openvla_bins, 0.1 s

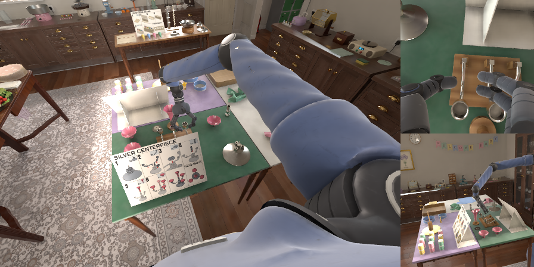R -95 -30 1054, 16 90 41, -94 27 -21, 38, tips 0 -31 158, 15 29 160, -15 29 160. Base. Head -24 49. Camera 890, -2 -65 -76

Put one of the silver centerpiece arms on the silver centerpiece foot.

129 132 132 128 128 128 55 128 132 128 128 124 128 128 124 128 128 128 128 128 128
